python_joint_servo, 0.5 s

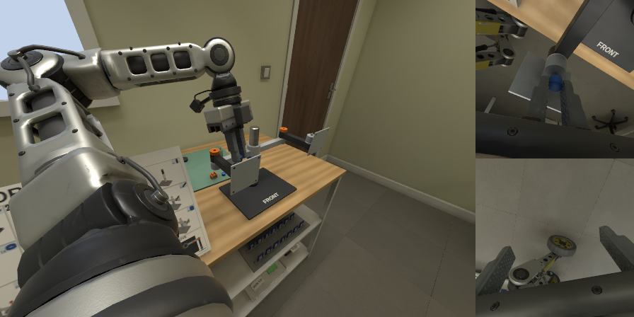R joints 91 134 -124 122 -110 62 -128, 100 -499 717, 0 0 -100, -87 -50 0, 110. L joints 31 116 -13 119 131 -86 -50, 292 354 1038, 8 -25 -97, 95 32 0, 17. Torso joints 327. Base. Head 55 30. Camera 92 74 1226, 50 71 -50, 82 -57 0
right.servo_j([1.583, 2.344, -2.169, 2.121, -1.918, 1.083, -2.227])
right.gripper.move(0.110)
left.servo_j([0.538, 2.021, -0.219, 2.083, 2.285, -1.508, -0.868])
left.gripper.move(0.017)
torso.move(0.327)
base.move(0.000, 0.000, 0.000)
head.move(0.960, 0.522)

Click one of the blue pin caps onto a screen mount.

right.servo_j([1.583, 2.343, -2.169, 2.122, -1.919, 1.084, -2.225])
left.servo_j([0.552, 2.014, -0.255, 2.103, 2.266, -1.486, -0.867])
left.gripper.move(0.000)
